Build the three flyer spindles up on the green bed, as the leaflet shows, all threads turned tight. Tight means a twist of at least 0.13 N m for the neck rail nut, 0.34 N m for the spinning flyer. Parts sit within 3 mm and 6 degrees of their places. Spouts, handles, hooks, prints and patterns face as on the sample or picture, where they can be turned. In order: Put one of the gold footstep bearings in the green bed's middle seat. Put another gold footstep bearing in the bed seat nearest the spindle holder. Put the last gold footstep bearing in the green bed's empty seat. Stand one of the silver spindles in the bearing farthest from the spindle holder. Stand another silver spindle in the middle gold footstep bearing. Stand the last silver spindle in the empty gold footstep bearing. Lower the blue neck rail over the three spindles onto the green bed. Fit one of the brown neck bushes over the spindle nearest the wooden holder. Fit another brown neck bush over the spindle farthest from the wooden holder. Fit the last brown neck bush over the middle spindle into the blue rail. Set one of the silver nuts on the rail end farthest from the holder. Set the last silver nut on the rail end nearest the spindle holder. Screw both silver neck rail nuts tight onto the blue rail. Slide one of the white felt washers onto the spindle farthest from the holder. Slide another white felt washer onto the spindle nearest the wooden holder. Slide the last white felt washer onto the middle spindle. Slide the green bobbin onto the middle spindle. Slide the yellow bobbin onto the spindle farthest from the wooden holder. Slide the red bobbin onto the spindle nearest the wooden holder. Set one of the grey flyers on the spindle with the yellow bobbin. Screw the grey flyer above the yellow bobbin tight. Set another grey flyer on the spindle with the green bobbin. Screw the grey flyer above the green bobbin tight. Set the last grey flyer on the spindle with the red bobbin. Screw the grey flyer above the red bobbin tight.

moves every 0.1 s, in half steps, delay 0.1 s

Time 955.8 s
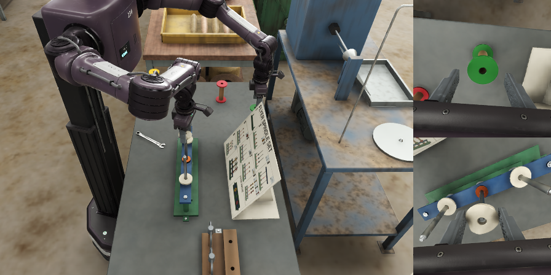C546 R486726464500600500473500404049e470627399 L563750543500600501502501400069e506648577

R497514497
R499510498
hold
hold
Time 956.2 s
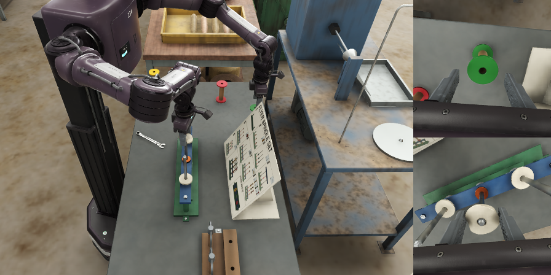C546 R486729464500600500473500404049e470628399 L563750543500600500502501400069e506648577

hold
R498504501499500498500
R498510501497500495500
R496514501497500487500
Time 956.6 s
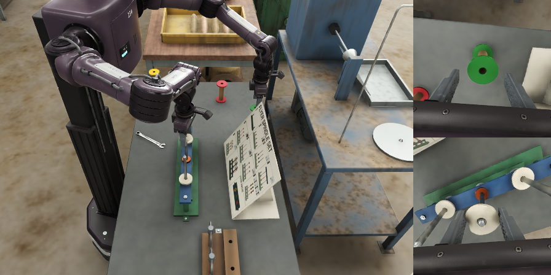C546 R487730464502600499473500404049e470629400 L563750543500600501502501400069e506648577

R498518499495500478500
R499522498491500471500
R499524498490500466500e520510528
R496524499490500466500e522516533
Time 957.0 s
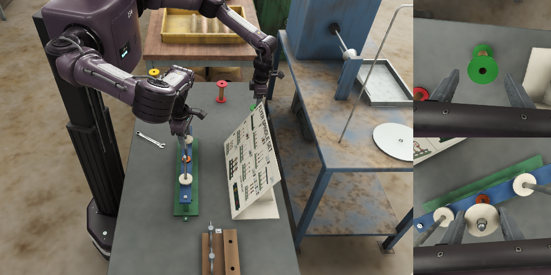C546 R487734464519598494473500404049e473631404 L563750542500600501502501400069e506648577

R498522499490500466500
R498522499492500467500
R499522498493500471500
R499524498495500480500
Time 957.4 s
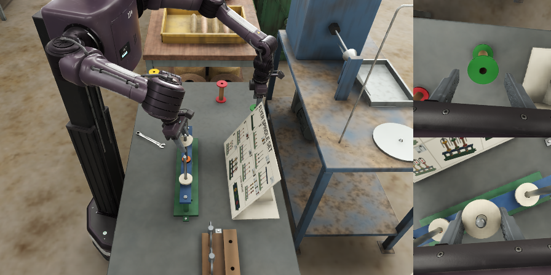C546 R487740464542590488473500404049e477638413 L563750543500600500502500400069e506648577

R498530499495500486500
R496544499498500493500
R496556499e492534498
R498550499e485538488
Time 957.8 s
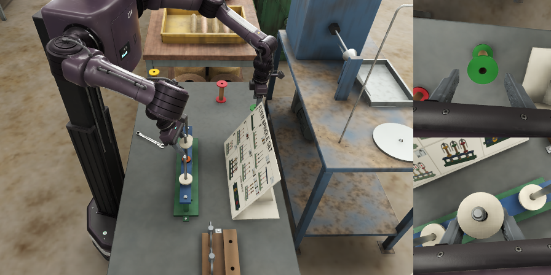C546 R487748464550586486473500404049e477646417 L563750543500600500502500400069e506648577

R496538499e484532481
R496526499e488522484
R496516499e491512487
R498506499e496504493
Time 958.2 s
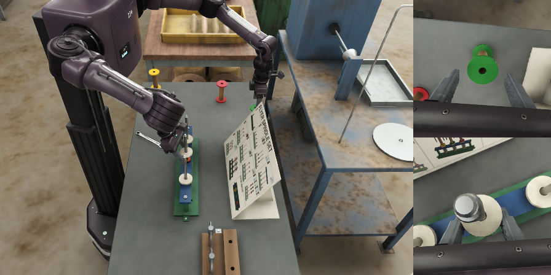C546 R487756464550586485473500404049e474653414 L563750542500600501502501400069e506648577

hold
hold
hold
hold
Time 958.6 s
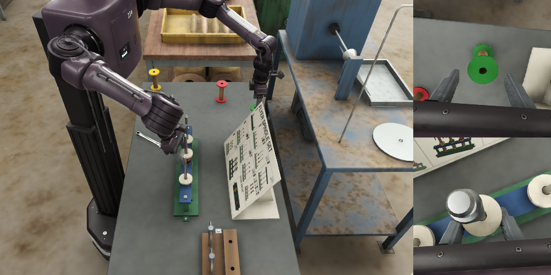C546 R487757464550586486473500404049e474653413 L563750543500600500502500400069e506648577

hold
R496498499500500500513
hold
R498500499
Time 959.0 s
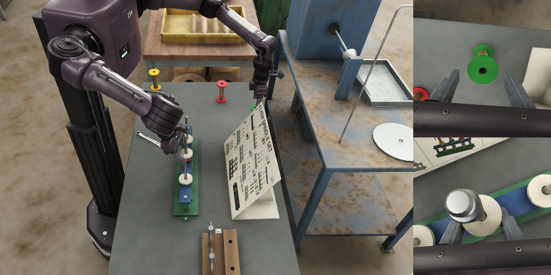C546 R487757464549586486473500404049e474653413 L563750543500600501502501400069e506648577

R498500499
hold
R491488502
R484476504
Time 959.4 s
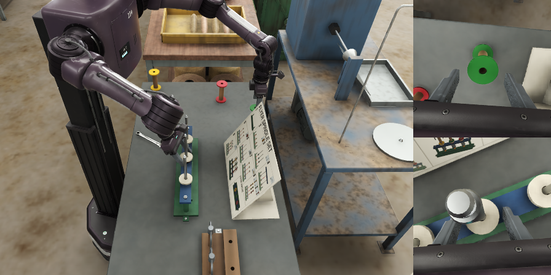C546 R487757464549586486473500404062e473653413 L563750543500600500502501400069e506648577

R469460500
R453442496
R446438476500500500500e496494484
R442444446499500502500e493468463
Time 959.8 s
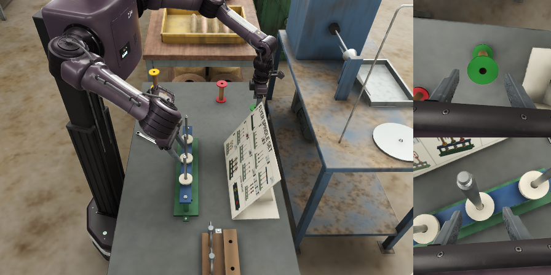C546 R479747464549586486473500404062e471654410 L563750543500600500502500400069e506648577

R453452418500500506500e469434413
R469462399501500511500e437390370
R487466391502502515500
R503466395504502516500
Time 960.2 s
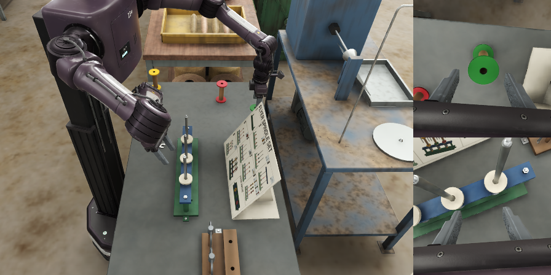C546 R471738448545588486473499404062e464641394 L563750543499600500502500400069e506648577

R518462406508500519500e348410400
R529456412509498521500e338458423
R537452415507498522500e370496452
R544448418507500522500e417508476
